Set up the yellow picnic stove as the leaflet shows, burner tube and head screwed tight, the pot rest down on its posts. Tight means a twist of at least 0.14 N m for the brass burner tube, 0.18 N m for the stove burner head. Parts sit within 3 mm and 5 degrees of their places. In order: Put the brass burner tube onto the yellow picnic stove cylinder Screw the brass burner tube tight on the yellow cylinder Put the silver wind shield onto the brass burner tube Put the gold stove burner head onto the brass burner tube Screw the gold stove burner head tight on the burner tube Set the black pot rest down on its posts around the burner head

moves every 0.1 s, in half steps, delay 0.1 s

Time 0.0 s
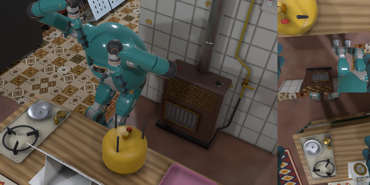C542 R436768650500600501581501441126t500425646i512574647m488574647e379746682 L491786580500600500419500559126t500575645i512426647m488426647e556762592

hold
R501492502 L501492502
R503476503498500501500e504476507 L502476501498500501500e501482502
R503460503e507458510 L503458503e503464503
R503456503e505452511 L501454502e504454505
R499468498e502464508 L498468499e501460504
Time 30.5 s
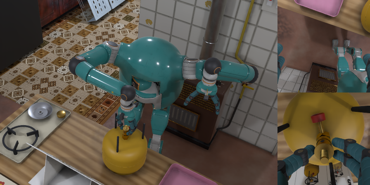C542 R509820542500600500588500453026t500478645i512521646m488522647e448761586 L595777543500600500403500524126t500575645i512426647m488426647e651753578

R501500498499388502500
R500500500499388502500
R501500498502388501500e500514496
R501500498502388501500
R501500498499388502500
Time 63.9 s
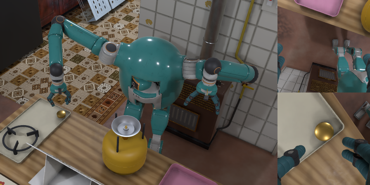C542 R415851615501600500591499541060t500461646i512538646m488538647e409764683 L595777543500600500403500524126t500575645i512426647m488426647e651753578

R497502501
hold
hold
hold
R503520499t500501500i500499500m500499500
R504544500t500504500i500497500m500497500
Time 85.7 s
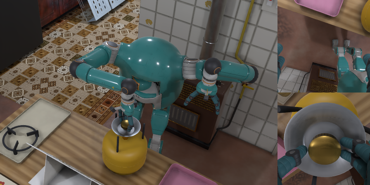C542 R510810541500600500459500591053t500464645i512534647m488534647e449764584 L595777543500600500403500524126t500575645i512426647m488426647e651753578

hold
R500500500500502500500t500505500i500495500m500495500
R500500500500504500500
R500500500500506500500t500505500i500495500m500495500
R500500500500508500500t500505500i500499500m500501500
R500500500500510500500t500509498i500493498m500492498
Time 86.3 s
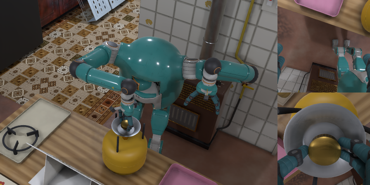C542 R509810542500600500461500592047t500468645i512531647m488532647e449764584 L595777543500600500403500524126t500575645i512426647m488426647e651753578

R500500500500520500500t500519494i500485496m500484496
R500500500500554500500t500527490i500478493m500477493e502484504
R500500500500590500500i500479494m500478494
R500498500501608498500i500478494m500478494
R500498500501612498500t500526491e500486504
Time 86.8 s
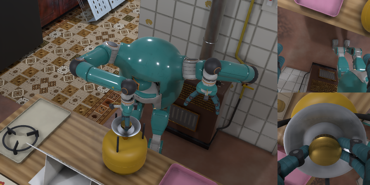C542 R509810541499600500500500600043t500470645i512530646m488531646e449762585 L595777543500600500403500524126t500575645i512426647m488426647e651753578

R500498500500614500500
R500498500500612500500e501478510
R500498500498612499500
R501498498498612499500
R501498498500612500500e502482508
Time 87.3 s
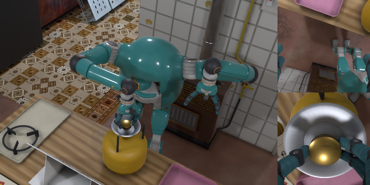C542 R509810542500600500587500550042t500470645i512530646m488531646e450757587 L595777543500600500403500524126t500575645i512426647m488426647e651753578

R501498498501612498500
R501498498499614497500e504476509
R501498498498612499500
R499498497498612499500
R499498497500612500500e506478510
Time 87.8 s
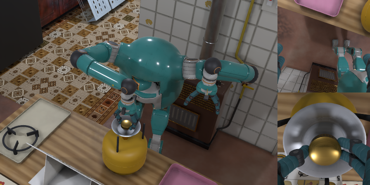C542 R509811542500600500587500450042t500470645i512529646m488530646e451752588 L595777543500600500403500524126t500575645i512426647m488426647e651753578

R499498497500612500500
R499498497498612499500e508476509
R499498497498612499500
R499498497498612499500e510476510
R499498497498612499500
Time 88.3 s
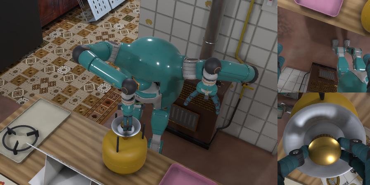C542 R510811542499600500501500400042t500470645i512529646m488530646e453747590 L595777543500600500403500524126t500575645i512426647m488426647e651753578

R499498497498614499500e514472512
R498498499498612499500
R498498499500612500500e514472515
R498498499500612500500
R498498499500606500500
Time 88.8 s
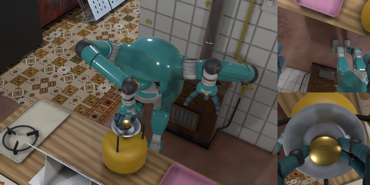C542 R510811542500600500414500449042t500470645i512529646m488530646e457740593 L595777543500600500403500524126t500575645i512426647m488426647e651753578

R498498499500566500500e513482510
R500498500500524500500
hold
hold
hold
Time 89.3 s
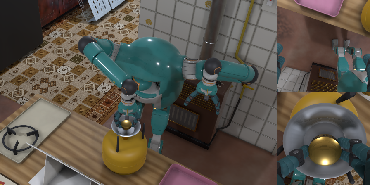C542 R510811542500600500400500497042t500470645i512529646m488530646e459737595 L595777543500600500403500524126t500575645i512426647m488426647e651753578

hold
R499496502
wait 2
R499494502500498500500t500514497i500489498m500489498
R499494502500494500500t500499500i500499500m500499500
R500496500500488500500t500499500i500501500m500501500
R502496501500476500500t500498500i500503500m500503500
R501498503499442502500t500498500i500504500m500504500
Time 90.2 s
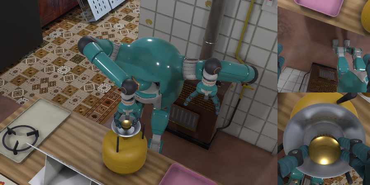C542 R510810542500600500400500492046t500468645i512531647m488532647e459737595 L595777543500600500403500524126t500575645i512426647m488426647e651753578

R499500502499408502500e483518493
R498502499500392500500t500498500m500501500
R500500500500388500500
R499502502502388501500e488524489
R499500502501388503500t500499500
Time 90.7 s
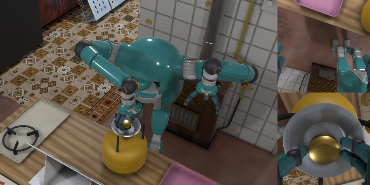C542 R510810542500600500436500423052t500465645i512534647m488535647e455743592 L595777543500600500403500524126t500575645i512426647m488426647e651753578

R500500500499390502500t500499500i500501500
R498500499500388500500e489522491
R498502499500388500500t500499500
R498500499500388500500e492518493
R500500500499388502500
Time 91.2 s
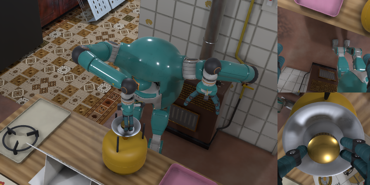C542 R509810542500600500534500406053t500464645i512535647m488535647e452749590 L595777543500600500403500524126t500575645i512426647m488426647e651753578

R500500500499388502500
R500500500502388501500e495520493
R500502500502388501500
R500500500499388502500
R498500499499388502500e497516494
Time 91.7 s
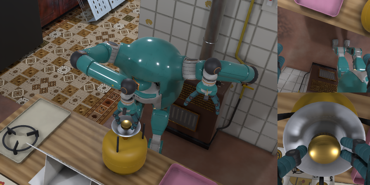C542 R509810542500600500598500482054t500464645i512535647m488535647e450754588 L595777543500600500403500524126t500575645i512426647m488426647e651754578

R501500498499390502500
R501500498500388500500
R500502500502388501500e499518493
R500500500499388502500
R503500499499388502500
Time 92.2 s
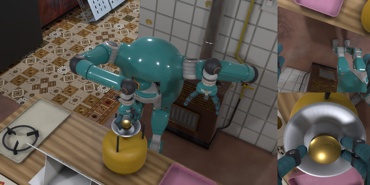C542 R509810542500600500566500575054t500464645i512535647m488535647e449759586 L595777543500600500403500524126t500575645i512426647m488426647e651753578

R503500499500388500500e501514494
R501500498500388500500
R498500499499396502500
R500500500499436502500
R501500503500476500500
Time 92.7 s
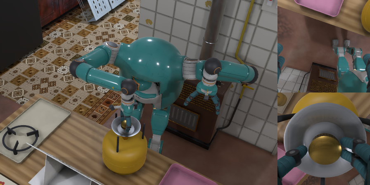C542 R509810541500600500470500595054t500464645i512535647m488535647e449764584 L595777543500600500403500524126t500575645i512426647m488426647e651754578

hold
R500500500
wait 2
R498502499
hold
R500502500
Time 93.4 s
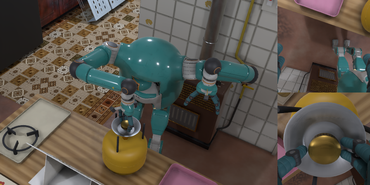C542 R510810542500600500460500592054t500464645i512535647m488535647e449765584 L595777543500600500403500524126t500575645i512426647m488426647e651754578

hold
hold
R500500500500502500500t500508500i500491500m500492500
R500500500500504500500t500503500i500498500m500498500
R500500500500506500500t500511498i500491499m500491499
R501500498500508500500t500520494i500485496m500485496
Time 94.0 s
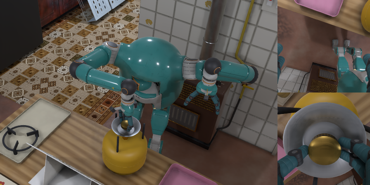C542 R510810542500600500462500593047t500468645i512532647m488532647e449765584 L595777543500600500403500524126t500575645i512426647m488426647e651754578

R501500498500510500500t500527491i500479494m500479494e501492503
R500498500500520500500t500525491
R498498499500554500500t500526491i500478494m500477494
R498498499500588500500e500488504
R500498500500606500500
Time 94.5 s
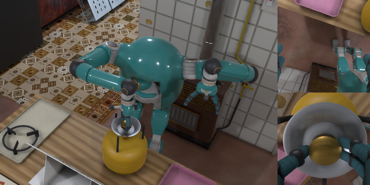C542 R509811541500600500492500600043t500470645i512530646m488530646e449763584 L595777543500600500403500524126t500575645i512426647m488426647e651753578

R500498500500610500500e501480505
R500498500499610497500
R500498500498610499500
R500498500500610500500e502480508
R500498500500610500500
